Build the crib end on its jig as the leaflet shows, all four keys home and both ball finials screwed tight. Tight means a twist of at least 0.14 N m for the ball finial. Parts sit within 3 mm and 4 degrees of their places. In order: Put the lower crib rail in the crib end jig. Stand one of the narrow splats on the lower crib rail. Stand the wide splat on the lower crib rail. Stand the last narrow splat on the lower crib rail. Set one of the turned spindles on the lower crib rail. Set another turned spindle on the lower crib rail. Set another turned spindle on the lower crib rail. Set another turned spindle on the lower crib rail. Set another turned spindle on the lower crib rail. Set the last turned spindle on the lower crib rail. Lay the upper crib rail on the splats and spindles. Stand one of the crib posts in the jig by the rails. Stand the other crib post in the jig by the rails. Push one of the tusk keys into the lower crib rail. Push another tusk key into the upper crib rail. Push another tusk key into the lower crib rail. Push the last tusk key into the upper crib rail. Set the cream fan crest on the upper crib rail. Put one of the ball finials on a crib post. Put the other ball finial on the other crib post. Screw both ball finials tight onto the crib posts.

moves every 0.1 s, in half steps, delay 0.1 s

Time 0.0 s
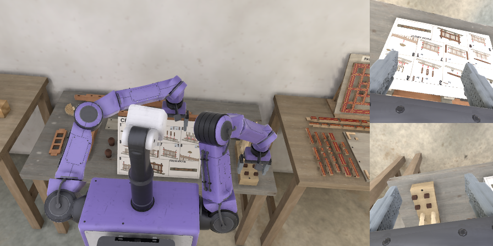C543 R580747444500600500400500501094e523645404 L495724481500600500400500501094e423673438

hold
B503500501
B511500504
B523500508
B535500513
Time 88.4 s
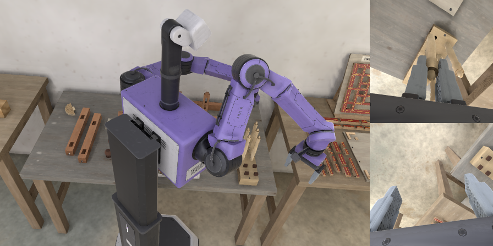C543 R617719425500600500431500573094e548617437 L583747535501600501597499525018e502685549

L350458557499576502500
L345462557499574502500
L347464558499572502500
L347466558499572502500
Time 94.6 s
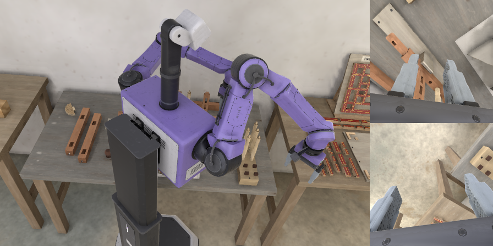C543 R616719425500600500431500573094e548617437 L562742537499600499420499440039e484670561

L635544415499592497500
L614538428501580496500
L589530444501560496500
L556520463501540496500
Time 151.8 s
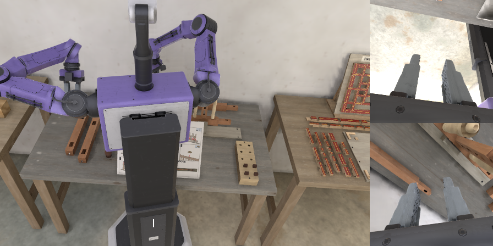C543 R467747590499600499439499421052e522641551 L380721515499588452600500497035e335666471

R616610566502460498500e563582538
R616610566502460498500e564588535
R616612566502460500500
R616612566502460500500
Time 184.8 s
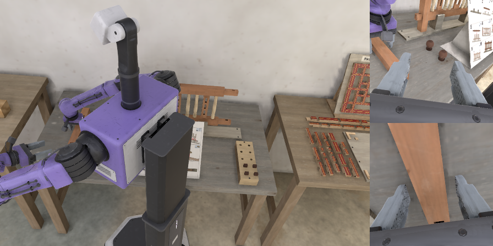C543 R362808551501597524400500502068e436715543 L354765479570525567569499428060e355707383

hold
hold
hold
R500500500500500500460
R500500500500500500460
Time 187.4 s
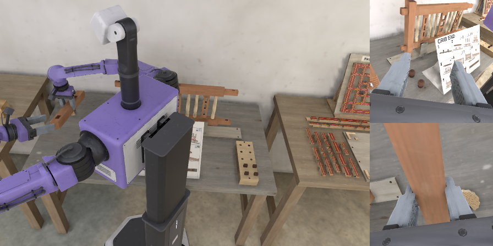C543 R360758546505600498400505507040e441695557 L372709470569525568570499428060e363684354

R514346477468504509500e532442534 L550358475
R516346478468504509500e533444529 L541386480
R516344478468504509500e532444525 L531416484
R516344478469506510500e525448520 L518452490
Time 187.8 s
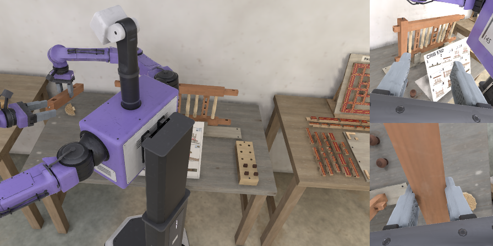C543 R361738544501599484400502509040e444688561 L379690467569525567570499428060e366681350

R514344477469504510500e524446516 L509476495e505494496
R514344477469504510500e522446513 Le501500502
R517344477469504510500e518446508
R517346477469506510500e522448507 L502498499
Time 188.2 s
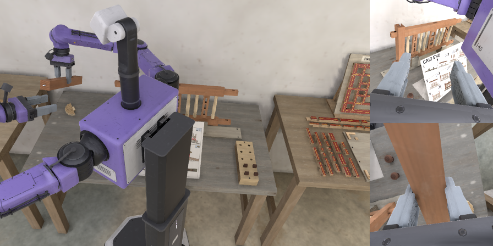C543 R364712540494594466401498512040e449678564 L381684466570525567570499428060e367680349

R517352480469506510500e517452504
R514376483474504509500
R511408488481502506500
R506444492490502503500
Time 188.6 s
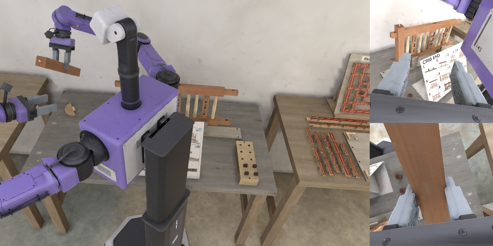C543 R366692537489588454401495515040e451673565 L381684466570525567569499428060e367680349

hold
hold
R502494499498500501500
hold
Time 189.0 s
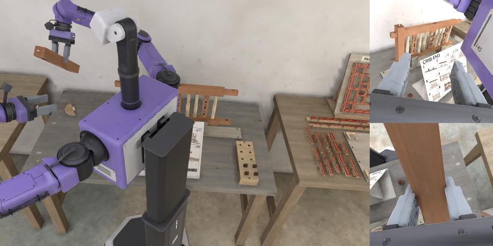C543 R367686536487586450401495516040e452670564 L381684466570525567569499428060e367680349

hold
R502498499
hold
B498500499
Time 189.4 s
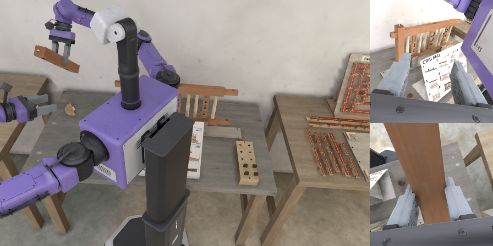C543 R367685536487586450401494516040e452670564 L381684466570525567569499428060e367680349

B492500495
B482500490
B472500484
B463501479
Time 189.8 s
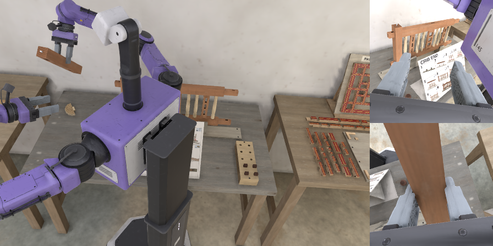C543 R374686535486585450402495518040e460670561 L386684464571524566568499427060e371680347

B455501474
R507494499 L507498499 B447502471
B441502469
R504496499 B436502467
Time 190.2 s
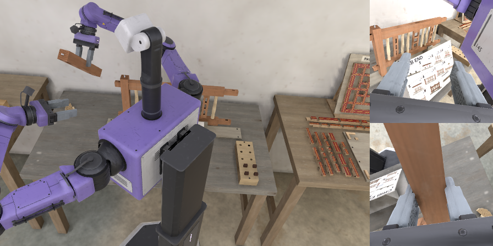C543 R397686532482586451403494525040e480670553 L404684460576525560562499422060e378680345

B432502466
B430502463
B429503462
B429503462
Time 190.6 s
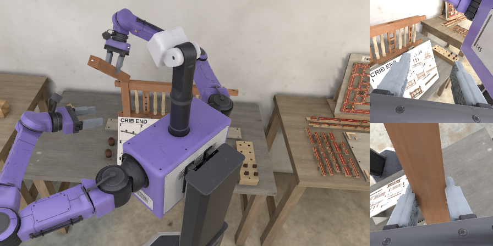C543 R435685521477586454407494536040e524670530 L434684449582525551553499415060e395680338

B430503464
B434502468
B438502469
B444502471
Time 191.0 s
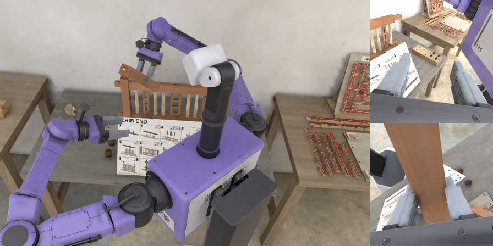C543 R467685507472586456411494546040e556670508 L459683436587525542544499410060e408680329

B450501474
B458501480
B467501483
R495500502 B476501487
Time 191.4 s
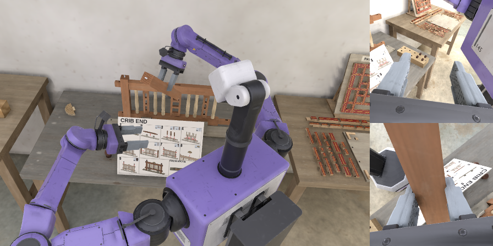C543 R485685498469586458414494551040e572670495 L473683427590525537538499408060e415680324

L495502502 B486500494
B495500497
B504500493
B511500483
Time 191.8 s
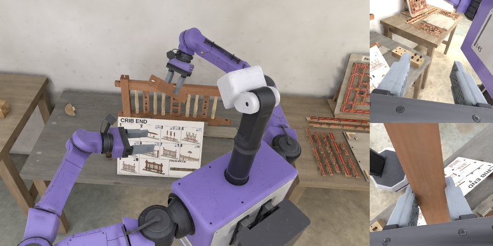C543 R490685495468586459415494553040e579670489 L476684424590525535536499407060e418680322

B518500471
R504500506 L504500506 B524499460
L504500506 B530499450
B536498443
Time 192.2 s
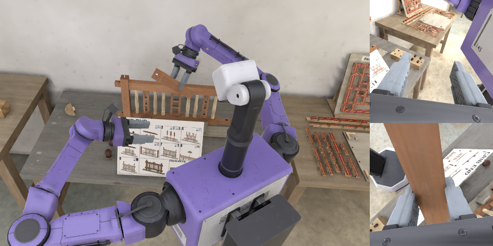C543 R497685506465586462420494560040e584670492 L477684437593524527528499404060e411680337

L500500504 B540498436
R501498503 B544497430
R503498503 B548497425
B551497421
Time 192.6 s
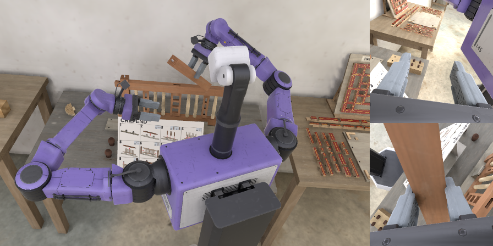C543 R519685531458586471435494576040e602670498 L484684468597524506506499400060e398680389

B552496418
R504498500 L504500500 B552496416
B552496418
B551496421
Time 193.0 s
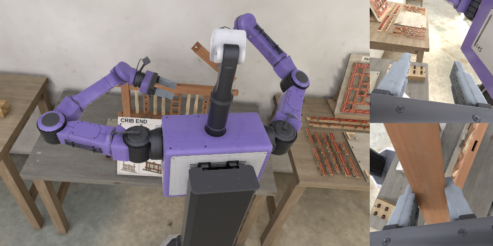C543 R549686553452586481455494589040e621670500 L500684500595524482482499402060e397680444

B549496423
B545496428
B542497435
B537497443
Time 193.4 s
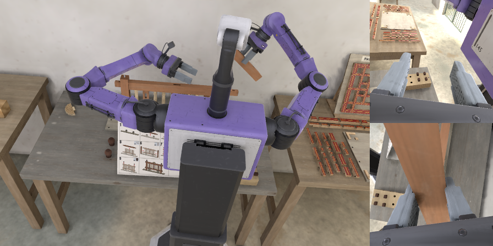C543 R579686565449585492476494597040e639670498 L520684524589525462461499408060e407680491

B532498451
B526498460
R496496495 L496498495 B520499471
B514499480
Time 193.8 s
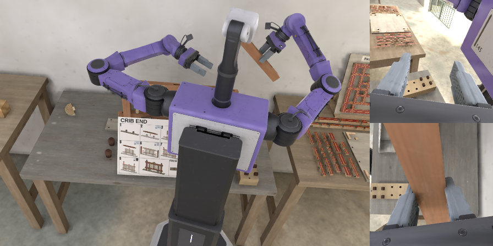C543 R597686569448585498487494599040e647670496 L533684536584525452451499413060e416680513

R494496496 B507499490
hold
hold
hold
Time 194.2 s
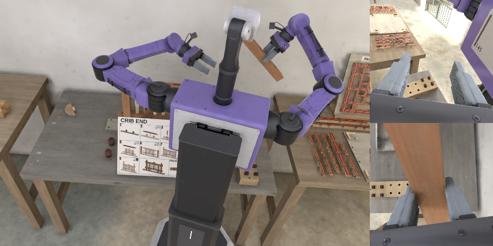C543 R600686570448586499489494599040e649670495 L535684538583525450449499414060e419680521

L499500498
hold
R501498502
hold
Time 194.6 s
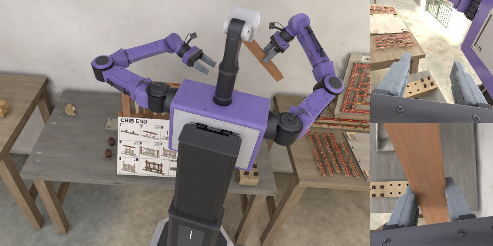C543 R600686570448586500490494599040e649670495 L536684538583525450449499414060e419680521

hold
hold
hold
hold
R499522498499500507500 B500500500
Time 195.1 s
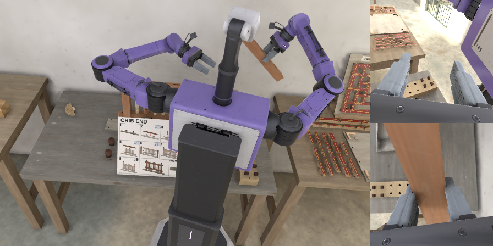C543 R600685570448586500490494599040e649670495 L535684538583525450449499414060e419680521

R497550495499502512500
R494588492497504521500e531566476
R493614490498504528500e534586470
R492634488496504533500e532598465
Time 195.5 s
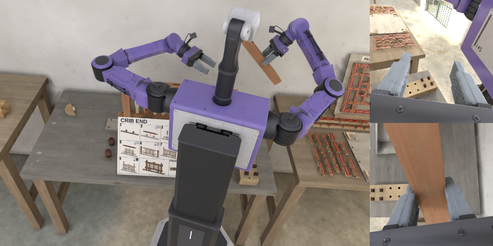C543 R599694569442582500491494599040e653678492 L535684538583524450449499414060e419680521

R492642488497504535500e526604461
R492644488497504535500e519600460
R491644486497506535500e511594464
R491646486495506536500e503590465
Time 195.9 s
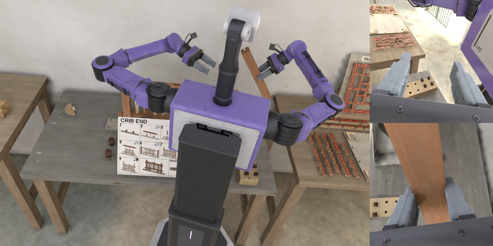C543 R598716568428570499494495600040e656694487 L536684538583525450449499414060e419680521

R491646486495506536500e494588469
R492644488495506536500e485588474
R489644487496506538500e476586483
R485644487496506538500e466586490
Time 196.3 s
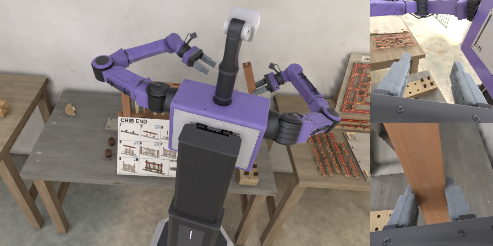C543 R597736566417556500497496600040e656704483 L536684538583525450449499414060e419680521

R481640489495506540500e454584497
R472626489496506542500e444582504
R465606492496506542500e437574512
R455572495497506530500
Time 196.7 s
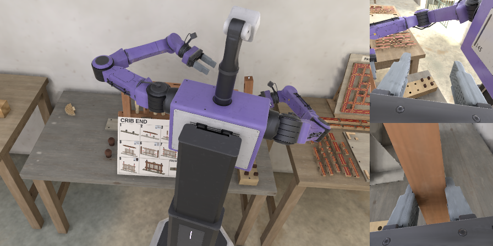C543 R594758565407537501501498600040e649718483 L536684538583525450449499414060e419680521

R452542497
R463518498
R477506498
hold
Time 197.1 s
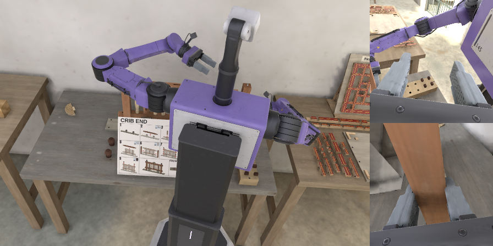C543 R587767564403524503503500600040e643725484 L535684538583525450449499414060e419680521

hold
R500498500
hold
hold
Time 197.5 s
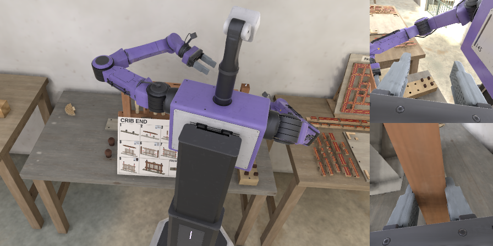C543 R586768564403524503503500600040e643725484 L535684538583525450449499414060e419680521

hold
R495498498501498502500
R488500499
R482500500500496504500
R480500501
R480498501
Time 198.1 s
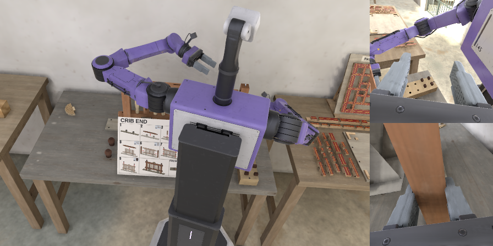C543 R585768564403523502502500600040e641725485 L536684538583525450449499414060e419680521

R482498500500500500500
R484498499
R486496498
hold
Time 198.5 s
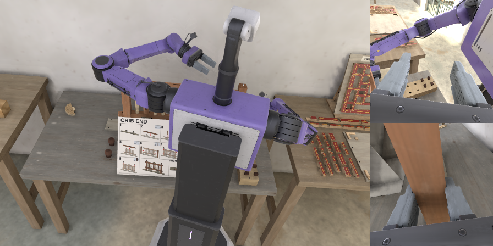C543 R582768564403524502502500600040e641725485 L536684538583525450449499414060e419680521

R488496499
hold
hold
hold
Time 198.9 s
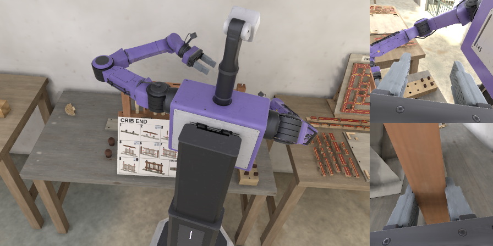C543 R581768564403524501502500600040e641725485 L535684538583525450449499414060e419680521

R487496500
R471498500
R455498499e487512500
R445498500
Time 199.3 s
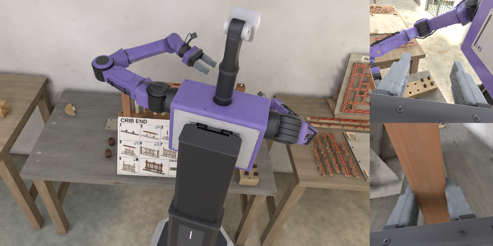C543 R579768565403524502502500600040e641726485 L536684538583525450449499414060e419680521

R440498500
R441496502
R451496499
R460496499501500502500
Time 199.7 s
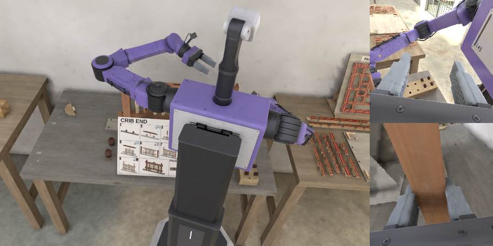C543 R570768565403524501502500600040e638727486 L535684538583525450449499414060e419680521

R469496499
R476496501
R484496499
hold
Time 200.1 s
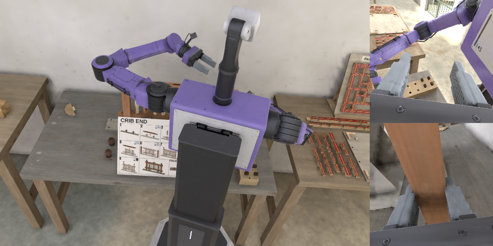C543 R565768565403523502502500600040e637728487 L535684538583525450449499414060e419680521

hold
hold
hold
R499498498500500500500
hold
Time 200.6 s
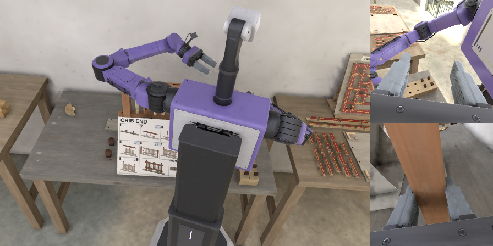C543 R565768565403524502502500600040e637728487 L536684538583525450449499414060e419680521

hold
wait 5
R499498498500500500520
R497500499
R497500499
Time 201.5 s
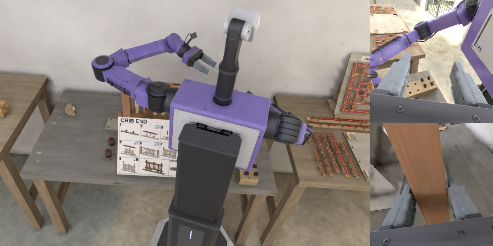C543 R564768565403524502502500600060e637728487 L535684538583525450449499414060e419680521

R497502499
R498502501
hold
R500500500501500502500
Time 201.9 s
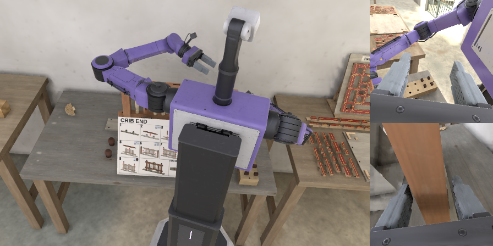C543 R564768565403524502502500600060e637728487 L535684538583525450449499414060e419680521

R511498499
R528494498
R553488499
R572482498
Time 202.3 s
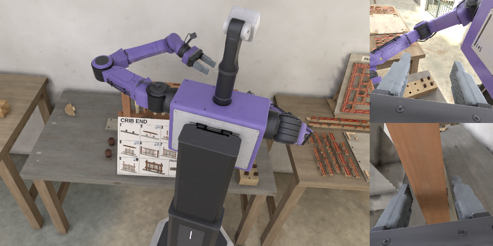C543 R567768565403523502502499600060e638727486 L535684538583525450449499414060e419680521

R575480499
R565484497e521488492
R544490499e511494495
R524494499e504498498
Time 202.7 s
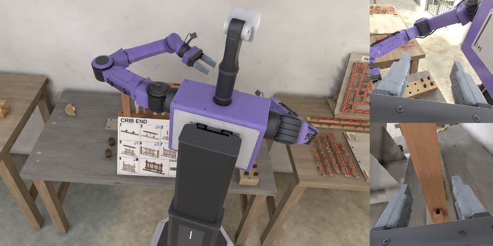C543 R577765565403523502502499600060e641725485 L536684538583525450449499414060e419680521

hold
hold
hold
hold
Re504492505
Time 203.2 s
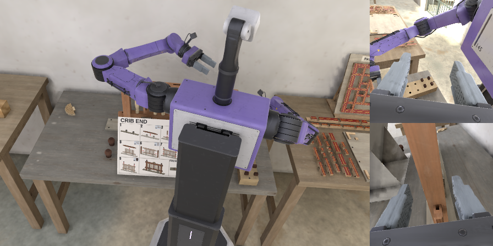C543 R579765565403523502502499600060e642724485 L535684538583525450449499414060e419680521

Re511478510
Re517466516
Re520456519
Re518454523
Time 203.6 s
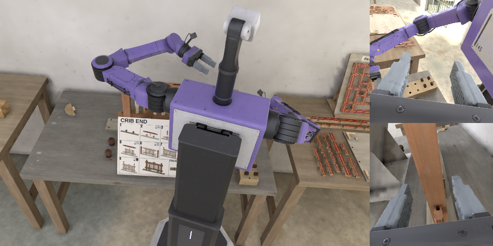C543 R579765565403523502502499600060e643722486 L535684538583525450449499414060e419680521

Re515452526
Re510452526
Re508454525
hold
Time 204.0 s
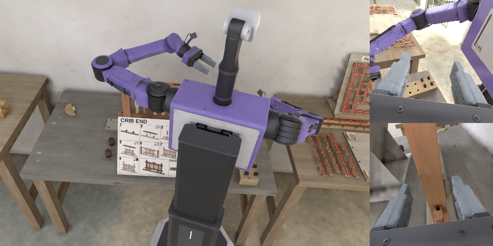C543 R579765565403523502502500600060e646715489 L535684538583525450449499414060e419680521

Re502476514
hold
hold
hold
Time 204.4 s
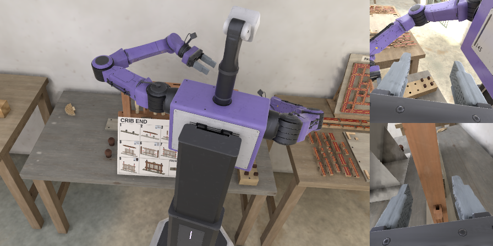C543 R579765565403523502502500600060e646710492 L535684538583525450449499414060e419680521

hold
hold
R504506480517488498472
R510512460537476498500
R514518438559462498500
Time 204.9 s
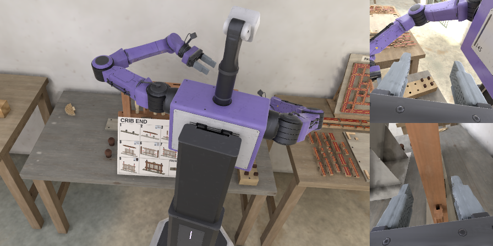C543 R579765562403523499497493600032e646710492 L535684538583525450449499414060e419680521

R519522424574454498500
R522526416581448499500
R522528412586446499500e522508467
R523528414586444499500e525506464
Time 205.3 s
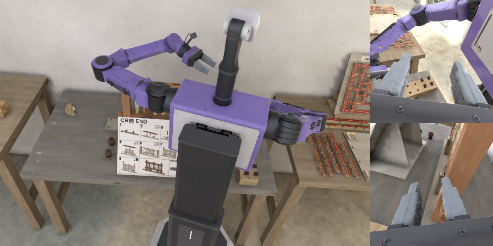C543 R582769550405528485473454585032e649711488 L535684538583525450449499414060e419680521

R523530414588444498500
R523530414588444498500
R526532415588444498500
R526532416586444499500
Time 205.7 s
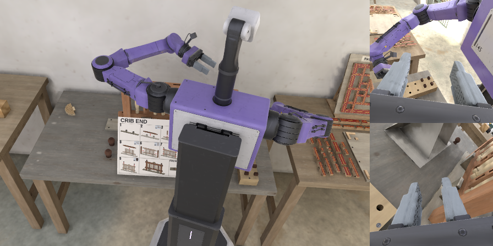C543 R586774537412539474453423543032e654711481 L535684538583525450449499414060e419680521

R526532416586444499500e535494439
R525530419586444499500e534494433
R524530420588446498500e535492425
R525530422588446498500e533488422
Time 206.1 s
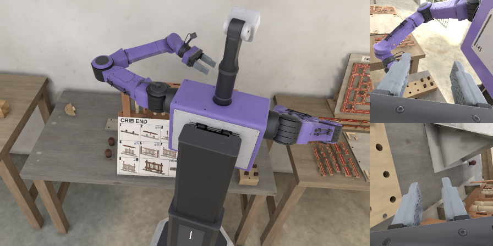C543 R590778526419551470447415496032e659710474 L535684538583525450449499414060e419680521

R525530422588446498500e533486416
R525530422587444496500
R524530424588444498500
R524530424588444498500
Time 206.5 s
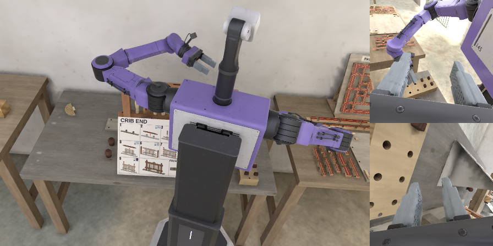C543 R594784512429567477457434438032e665707458 L535684538583525450449499414060e419680521

R523528427588446498500
R523526427588446498500
R521526428585446497500
R518522436574452498500
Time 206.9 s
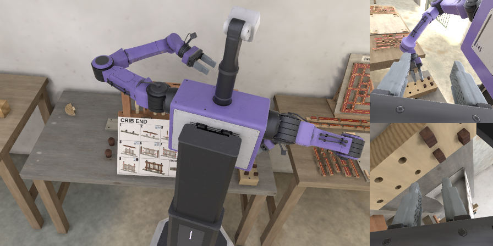C543 R597788501434575492480472406032e668701444 L535684538583525450449499414060e419680521

R515518448561460497500
R511510468541474498500
hold
R503502492
